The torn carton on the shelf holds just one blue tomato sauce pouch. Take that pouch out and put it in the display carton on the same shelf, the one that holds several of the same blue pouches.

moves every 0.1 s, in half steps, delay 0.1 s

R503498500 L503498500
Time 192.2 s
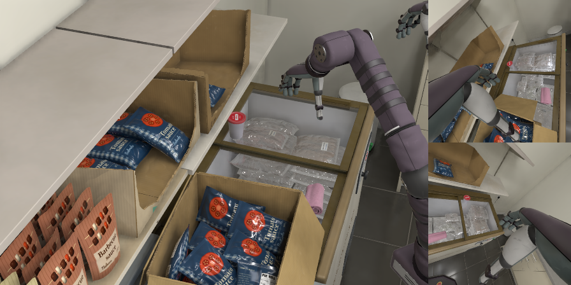C537 R640715641500600500458500591114t515476637i521609641m504609641r487610636l472611618e712729601 L559735596500600500542500409114t515524637i521391641m504391641r487390636l472389618e619737520

Lt500501500i500498499
Lt500507496i500491495m500495497r500498499l500499500
Lt500515492i500484490m500486492r500491495l499494497
Lt500519486i500482487m500482487r500487491l499490494
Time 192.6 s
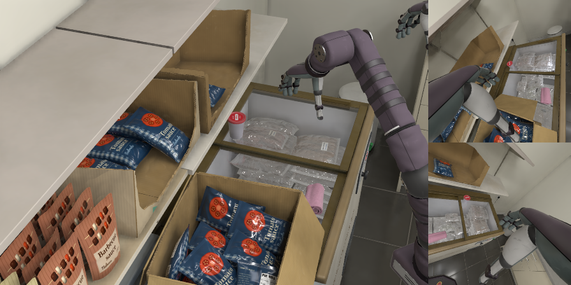C537 R640715641500600500458500591114t515476637i521609641m504609641r487610636l472611618e712730601 L559735596500600500542500409114t515529635i521385638m504388639r487389635l472389618e619737520

Lt500516488i500489491m500482487r500484489l498482486
Lt500509492i500491492m500488490r500484488l498487489
Lt500504496
Lt500502497m500498498r500494495
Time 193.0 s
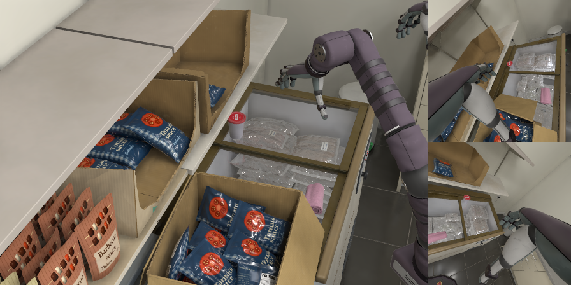C537 R640715641500600500458500591114t515476637i521609641m504609641r487610636l472611618e712730601 L559735596500600500542500409114t515547622i521369625m504367624r487369622l470374608e619737520

Ll500496496
R504496501e503494500 L503494500
R504486501e503484500 L503484500e500486500
R504468498e503468500 L503468500l499496496e500470500
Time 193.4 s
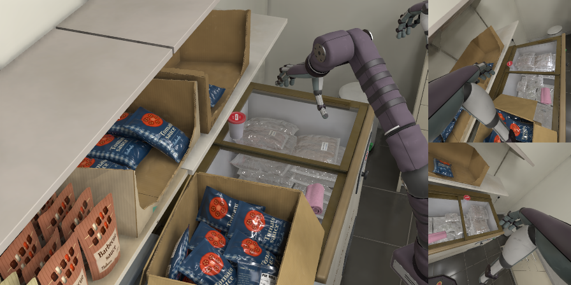C537 R640714641500600500458500591114t515476637i521609641m504609641r487610636l472611618e712729601 L559735596500600500542500409114t515548620i521367623m504366623r487366619l470373607e619736520

R504452498e496456499 L504452501e500456500
R503436500e477456498 L506436499e501446506
R503432500e468456497 L504432498l500496496e501442508
R503436500e480452498 L503436500e501442506
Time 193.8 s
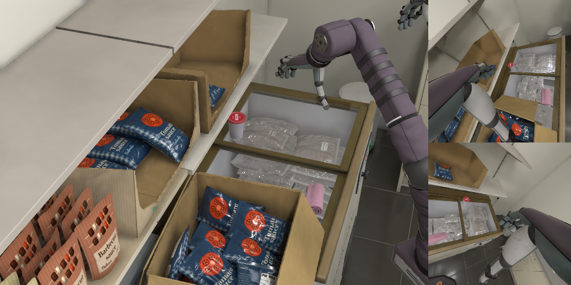C537 R640707641500600500458500591114t515476637i521609641m504609641r487610636l472611618e711724601 L559727596500600500542500409114t515548620i521367623m504366623r487366619l470372606e619730520

R503440500e487450498 L503438500e499444504
R504444501e496446499 L503442500l499496496e499444502
R504446501e503444500 L504444501e500446500
R503446500e504444501 L503446500l499496496e501446498
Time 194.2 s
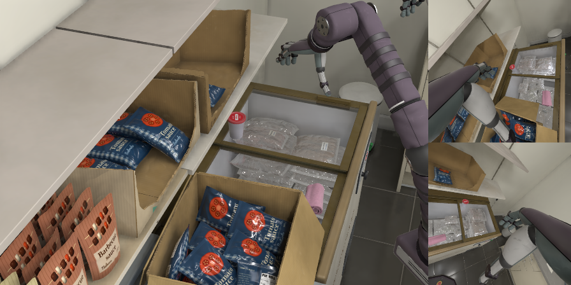C537 R640697641500600500458500591114t515476637i521609641m504609641r487610636l472611618e708715600 L559717596500600500542500409114t515548620i521367623m504366623r487366619l470370604e619721521

R504444498e503444500 L503444500l500497497e500446500
R504444498e500444500 L503444500e500446500
R503448500e509442501 L503446500e500446497
R503458500e532436503 L504456501e500450490
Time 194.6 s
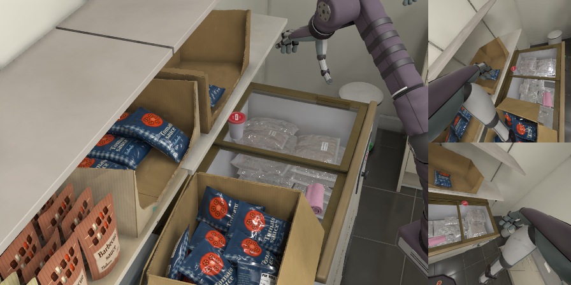C537 R640688641500600500458500591114t515476637i521609641m504609641r487610636l472611618e708706601 L559708596500600500542500409114t515548620i521367623m504366623r487366619l469367600e619711521

R504472501e529452504 Le500466490
L504486498
hold
hold
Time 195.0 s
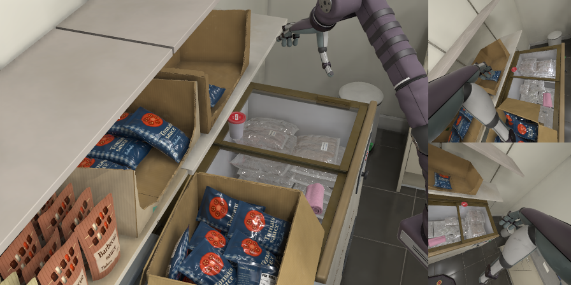C537 R640683641500600500458500591114t515476637i521609641m504609641r487610636l472611618e712698601 L559704596500600500542500409114t515548620i521367623m504366623r487366619l469366600e619705520

hold
hold
L499504514501504506500
L495514528500510510500
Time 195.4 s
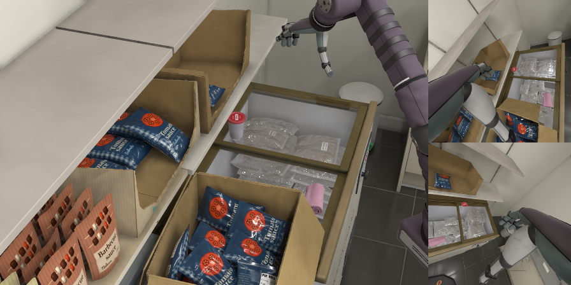C537 R640683641500600500458500591114t515476637i521609641m504609641r487610636l472611618e712698601 L559704596500600500542500409114t515548620i521367623m504366623r487366619l469366600e619705520

L486526547500516517500
L480536562499520522500
L472546576500526527500
L470552587501530530500
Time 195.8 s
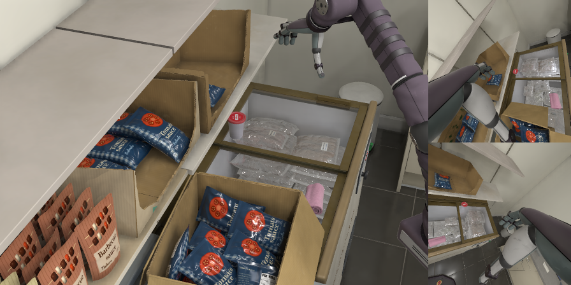C537 R640683641500600500458500591114t515476637i521609641m504609641r487610636l472611618e712698601 L555708604490600500534503406114t515548620i521367623m504366623r487366619l469366600e619705521

L467556594501532533500
L466558596502534536500
L464560598502534536500
L464562598503534537500
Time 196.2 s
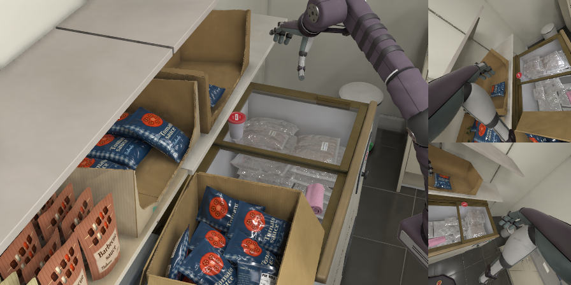C537 R640683641500600500458500591114t515476637i521609641m504609641r487610636l472611618e712698601 L548718619473596503515508401114t515548620i521367623m504366623r487366619l469366600e618703526

L463562599503534537500
L462564598503534537500
L457566597502534536500
L452568598502534536500
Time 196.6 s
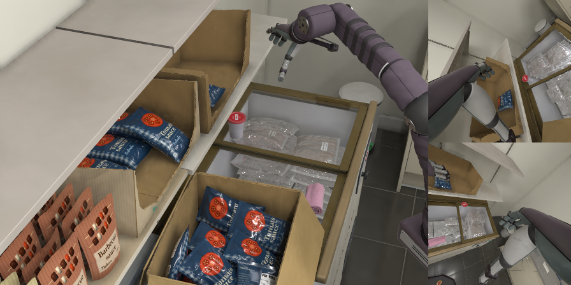C537 R640683641500600500458500591114t515476637i521609641m504609641r487610636l472611618e712698601 L541728636455589511493509401114t515548620i521367623m504366623r487366619l469366600e618701534

L446570596503532534500
L438570593503530534500
L430574590502526531500
L422578584501524526500
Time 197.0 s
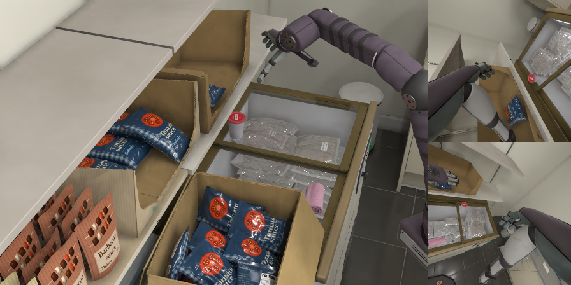C537 R640683641500600500458500591114t515476637i521609641m504609641r487610636l472611618e712698601 L531740653442579521474506404114t515548620i521367623m504366623r487366619l469366600e620699553

L412580575503518520500
L406582566502514514500
L403578553
L402574543
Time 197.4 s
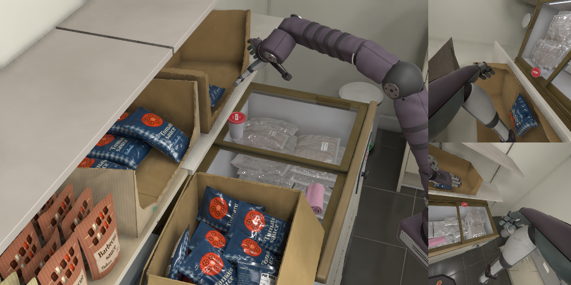C537 R640683641500600500458500591114t515476637i521609641m504609641r487610636l472611618e712698601 L516753666437573527464503407114t515548620i521367623m504366623r487366619l469366600e614705573

L411566535
L424556527
L443542521
L460528515
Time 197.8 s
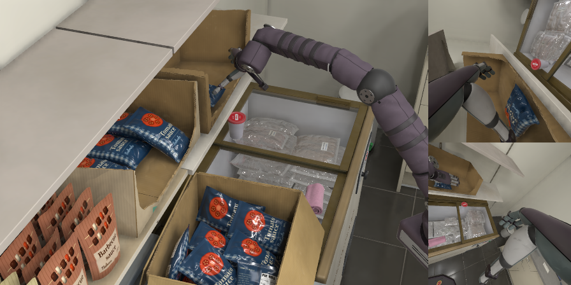C537 R640683641500600500458500591114t515476637i521609641m504609641r487610636l472611618e712698601 L501764672436572527463502407114t515548620i521367623m504366623r487366619l469366600e602717586

L477516508
L490506503
hold
hold
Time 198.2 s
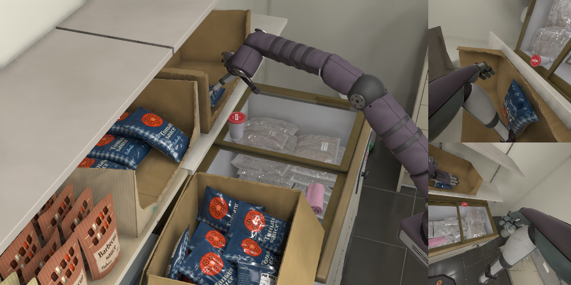C537 R640683641500600500458500591114t515476637i521609641m504609641r487610636l472611618e712698601 L496767674436572528463503407114t515548620i521367623m504366623r487366619l469366600e597723589

hold
hold
L504496498
L507494497
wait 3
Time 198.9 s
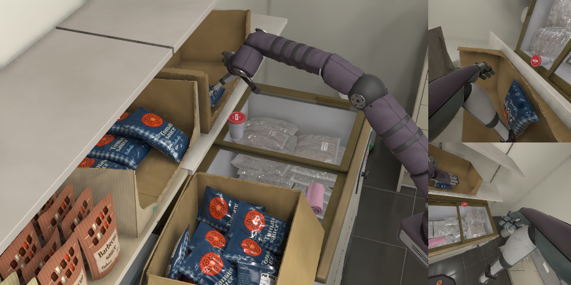C537 R640683641500600500458500591114t515476637i521609641m504609641r487610636l472611618e712698601 L497767673436572528463503407114t515548620i521367623m504366623r487366619l469366600e597723589

hold
L492504504t500495505i500505505m500505505r500505504l501506506
L481514509
L467526515m500505504r500505504l501506505
L458534517i500505504m500505504r500505504l500503503
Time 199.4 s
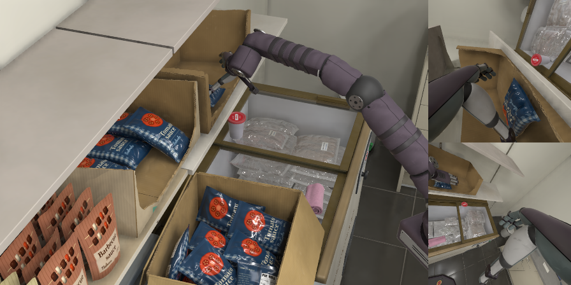C537 R640683641500600500458500591114t515476637i521609641m504609641r487610636l472611618e712698601 L495768674436572528463503407114t515544624i521371628m504371627r487370622l470372606e596725590

L457536518
L461538516t500499501
L468538514t500498502
L476538510t500499500i500502500m500501500
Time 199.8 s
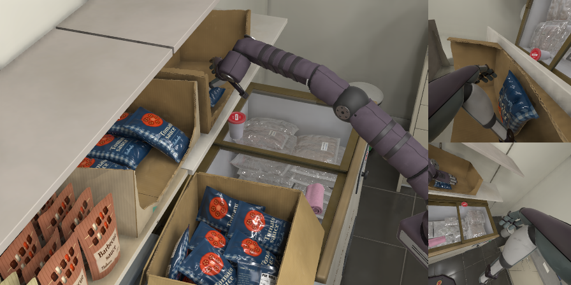C537 R640683641500600500458500591114t515476637i521609641m504609641r487610636l472611618e712698601 L486776678436572528463503407114t515542626i521375631m504375631r487374626l470374608e588739596

L484534506t500494503i500505501m500503500
L490530503t500499501i500499500m500500499
L496518502m500499500
L500508500
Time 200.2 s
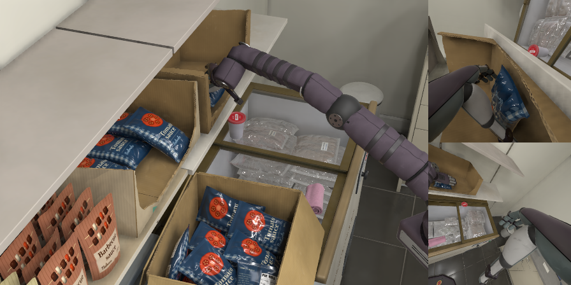C537 R640683641500600500458500591114t515476637i521609641m504609641r487610636l472611618e712698601 L484781679436572528463503407114t515539628i521377631m504376630r487374626l470374608e586744597

hold
hold
hold
Lt500496503i500507504m500506504r500505504l501507505
Lt500488508i500513508m500512508r500511508l502512509
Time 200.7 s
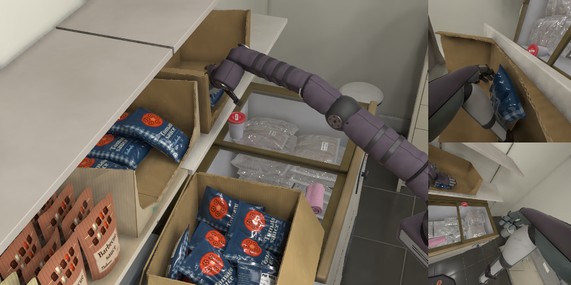C537 R640683641500600500458500591114t515476637i521609641m504609641r487610636l472611618e712698601 L483782679436572528463503407114t515540628i521375631m504375631r487374626l470374608e586745597

Li500513508m500512508r500512508l502512508
Lt500491505i500512506m500512506r500512506l501511507
Lt500491504i500512502m500512502r500512503l501514505
Lt500486504i500511501m500512501r500512502l500512502
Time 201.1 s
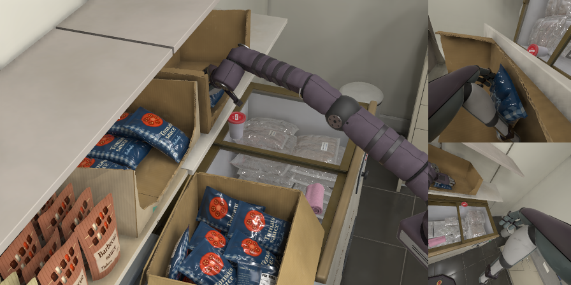C537 R640683641500600500458500591114t515476637i521609641m504609641r487610636l472611618e712698601 L483782679436572528463503407114t515528636i521391640m504390640r487389635l472391619e586745597

Li500512500m500513500r500513501l500513500
Lt500493502i500513501m500513501r500512500l500511500
Lt501493501i500513500m500512500r500511500l500512500
Lt501496501i500512500m500512500r500511500l500512500
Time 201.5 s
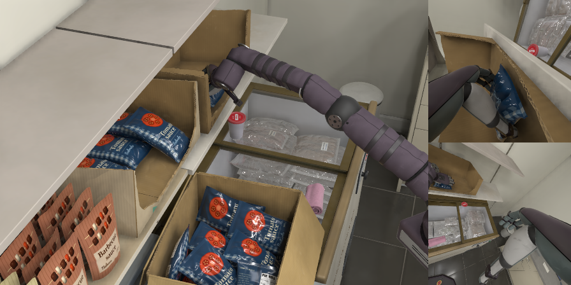C537 R640683641500600500458500591114t515476637i521609641m504609641r487610636l472611618e712698601 L484781679436572528463503407098t514518639i521405641m504406641r488407636l472410621e586745597

Lt501496501i500498500m500512500r500512500l500511500
Lm500512500r500512500l500512500
Lm500512500r500512500l500505500
Lt501481504i500511500m500503499r500498500l500491500
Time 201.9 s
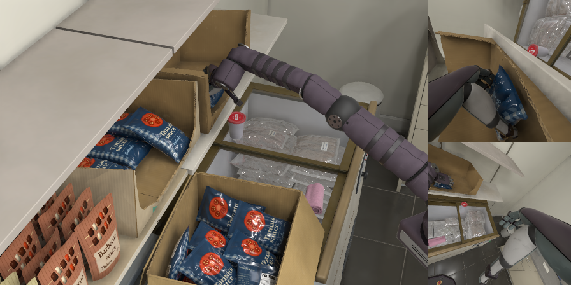C537 R640683641500600500458500591114t515476637i521609641m504609641r487610636l472611618e712698601 L484782679436572528462503407095t514519638i520403641m504414641r487418636l472423621e586745597

Lt502464504i500520499m500505498
Lt502450501i500527498m500509497r500496499l500492500
Lt503456498i499522497m500512497r500506499l500500499
Lt503463495i499520497m501513497r500506499l500504500
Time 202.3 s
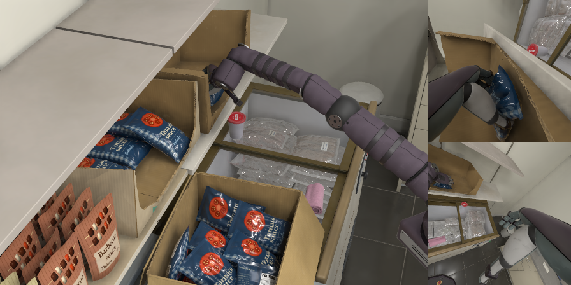C537 R640683641500600500458500591114t515476637i521609641m504609641r487610636l472611618e712698601 L483781678436572528463503407064t513496642i521417640m504416640r487414636l472413621e586745597

Lt504467494i500519497m501514498l500506500
Lt504469493i500520496m500515497r500506499l500508500
L507496500t504471493i500521496m500515498l500508500
L512484497t504472492i500521495m500515497r500505500l500508500
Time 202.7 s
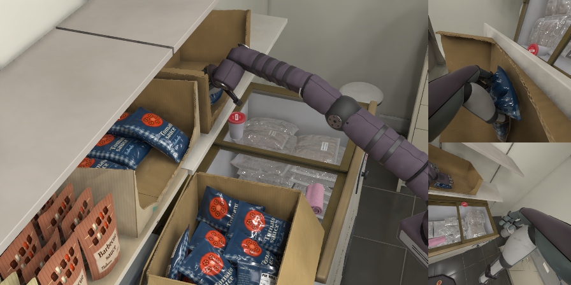C537 R640683641500600500458500591114t515476637i521609641m504609641r487610636l472611618e712698601 L483781679436572528463503407041t514482640i520426639m504425640r487420635l472422621e586745597

L520466492500502500500t503473492i500520496m501515497r500505500l500507500
L531442488t503473492i500519496m500514497l500506500
L538420485t502471490i499521495m500517496r500505500l500508500
L540412485t501477493i499518496m500516497l500509500e531444488
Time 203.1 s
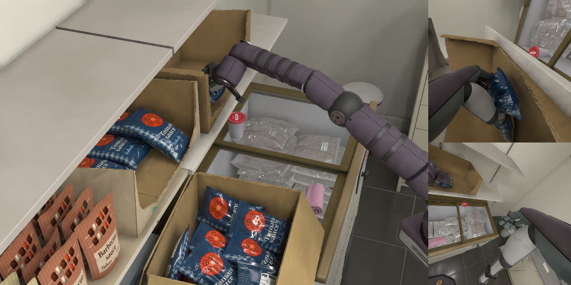C537 R640683641500600500458500591114t515476637i521609641m504609641r487610636l472611618e712698601 L486777678437572528462503408029t517476638i521433639m504432640r488424635l472430621e587741596

L540414485t499485496i499514498m500513498l500509500e533450492
L534430487t499492498i500509499l500507500
L527446490t498495500i500507500m500508499l500505500
L517466493t498495500i500506500
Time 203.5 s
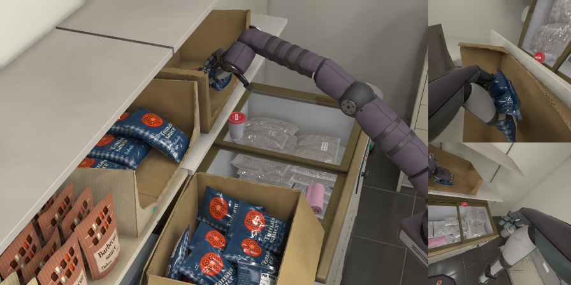C537 R640683641500600500458500591114t515476637i521609641m504609641r487610636l472611618e712698601 L492764676436572529462503408030t518481639i521436640m503437641r488427635l472440621e593731594

Lt498494499i500506499m501507498
Lt498492499i500506499
Lt498492499i500505499
Lt498491499m500507498r500499501
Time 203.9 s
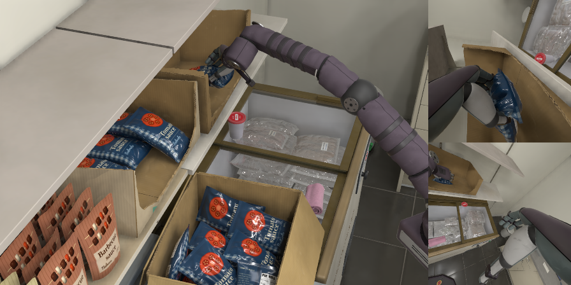C537 R640683641500600500458500591114t515476637i521609641m504609641r487610636l472611618e712698601 L493762676437572528462503408040t518490640i521434641m504436642r488427635l472442621e594729593

hold
Lt498490500i500505499
L508494496t498491500
L521492491r500501500
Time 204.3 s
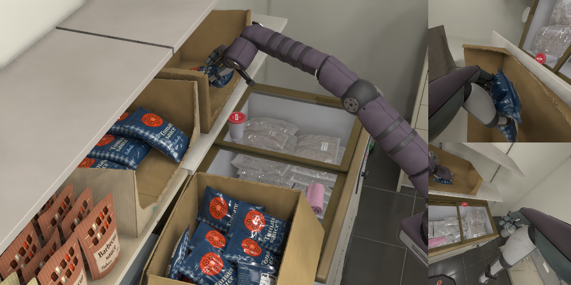C537 R640683641500600500458500591114t515476637i521609641m504609641r487610636l472611618e712698601 L493762675437572528462503408043t517493640i522433642m504436643r488426636l472442621e594729593

L540490482500500503500i499505499
L564486472t498489499m500507498
L584484462500498503500
L603484453500498503500
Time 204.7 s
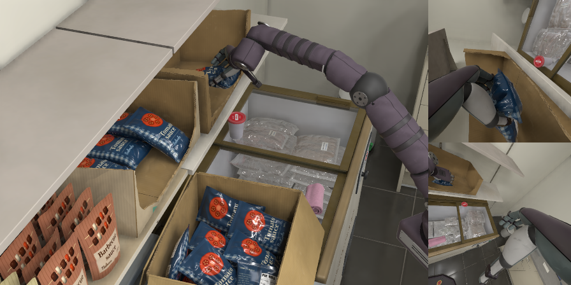C537 R640683641500600500458500591114t515476637i521609641m504609641r487610636l472611618e713698601 L499761673436571529462503408044t517494640i521433642m504436643r488427636l472442621e599722589

L619484448
L628484442500500503500
L629482440500500503500
L618486439500500503500
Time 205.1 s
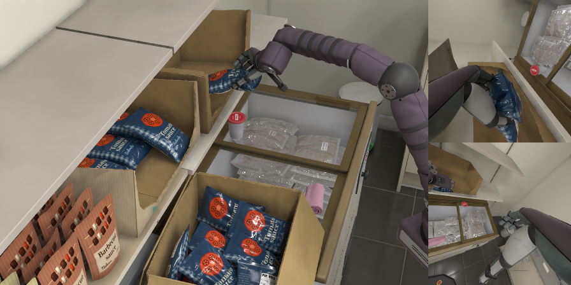C537 R640683641500600500458500591114t515476637i521609641m504609641r487610636l472611618e712698601 L518758664434570529463503407044t517493640i521433642m504436643r488427636l472442621e612706574

L602488443
L588490443499498502500
L575490443499498504500e498502363
L566490442
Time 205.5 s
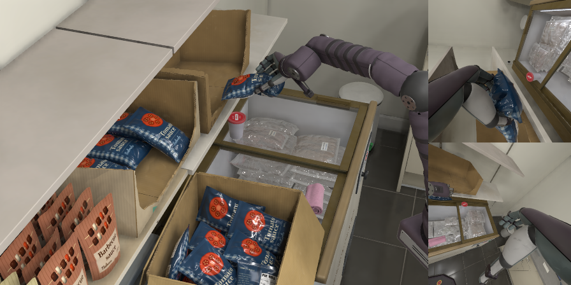C537 R640683641500600500458500591114t515476637i521609641m504609641r487610636l472611618e712698601 L535757653434569528464503407044t517493640i521433642m504436643r488427636l472442621e619699546

L560486440503500507500
L556482422503500510500
L551482399503498510500
L534486374502496511500
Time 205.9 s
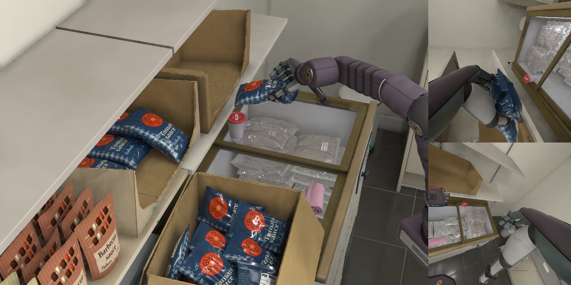C537 R640683641500600500458500591114t515476637i521609641m504609641r487610636l472611618e712698601 L543756643432567529464503407043t517493640i521433642m504436643r488427636l472442621e620701531

L515488363503496512500
L494494360503496512500
L478496363503496512500
L465498364502496511500
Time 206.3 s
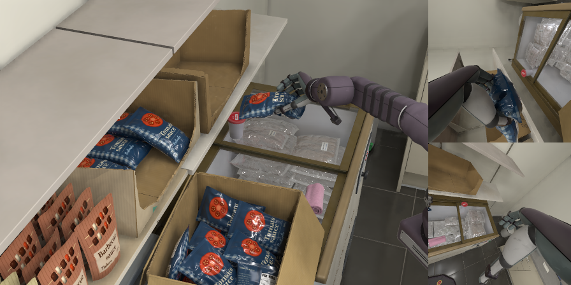C537 R640683641500600500458500591114t515476637i521609641m504609641r487610636l472611618e712698601 L544754618426561529466503406043t518493640i521433642m504436643r488427636l472442621e629709504

L460498368502496511500
L456498365502496511500
L455500367502496511500
L455500367502496511500
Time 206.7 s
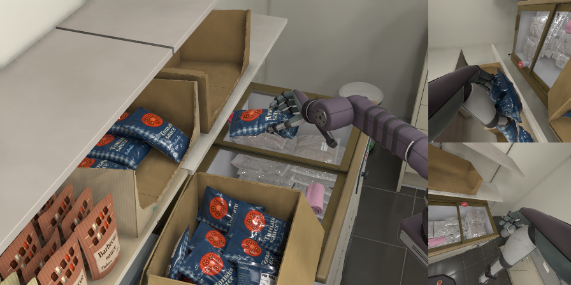C537 R640683641500600500458500591114t515476637i521609641m504609641r487610636l472611618e712698601 L537754599422556528467502406043t518493640i521433642m504436643r488427636l472442621e631718492

L454500369502494511500
L449500372503494512500
L438500377503494512500
L422502390502496511500
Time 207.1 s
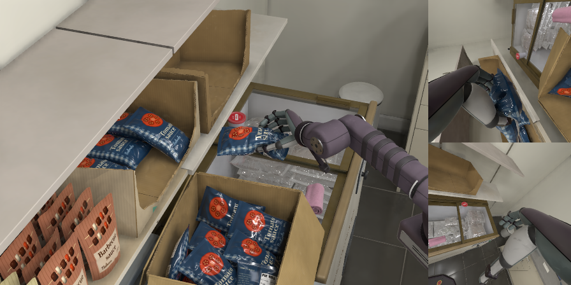C537 R640683641500600500458500591114t515476637i521609641m504609641r487610636l472611618e712698601 L529754577418550527470502405043t518493640i521433642m504436643r488427636l472442621e633733478

L407504404503496510500
L392506425501496508500
L380508448501498508500
L371508474
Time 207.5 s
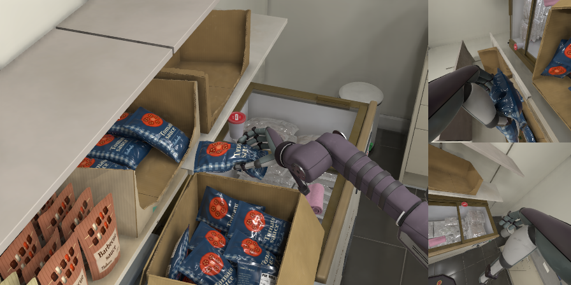C537 R640683640500600500458500591114t515476637i521609641m504609641r487610636l472611618e713698601 L510756560415545527471502404043t518493640i521433642m504436643r488427636l472442621e624747473

L366508495499498504500e390528539
L366508515
L366508529
L369506539
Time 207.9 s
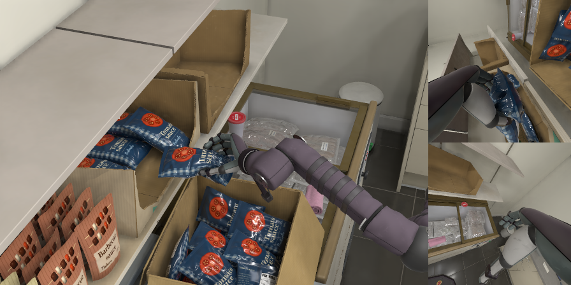C537 R640683641500600500458500591114t515476637i521609641m504609641r487610636l472611618e712698601 L486758560414544526472502404044t518493640i521433642m504436643r488427636l472442621e605752481

L369506542
L371504543
L372504541
L380506540
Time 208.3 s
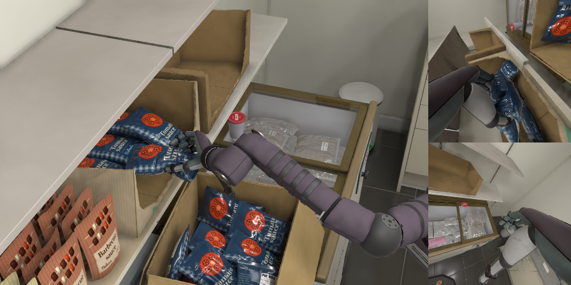C537 R640683641500600500458500591114t515476637i521609641m504609641r487610636l472611618e712698601 L464760566414544526472502404044t518493640i521432642m504436643r488427636l472442621e586756496

L393510536
L412518530
L430524526m500506497
L449536520
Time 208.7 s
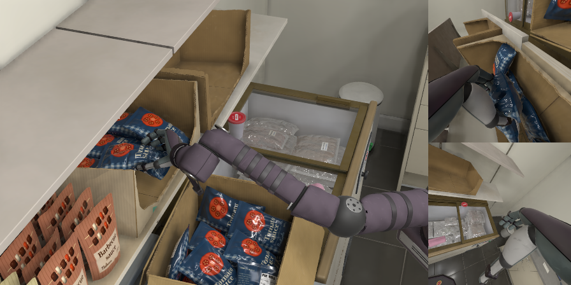C537 R640683641500600500458500591114t515476637i521609641m504609641r487610636l472611618e712698601 L448763571414544526472502404044t518493640i521432642m504436643r488427636l472442621e575759511

L465546514
L479546509
L487542505
L493526503
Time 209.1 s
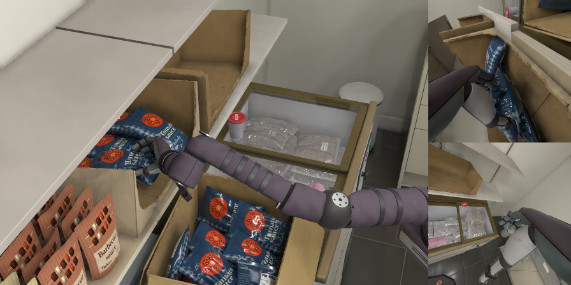C537 R640683641500600500458500591114t515476637i521609641m504609641r487610636l472611618e712698601 L442772574414544526472502404044t518493640i521432642m504436643r488427636l472442621e570763521

L499512502
hold
hold
hold
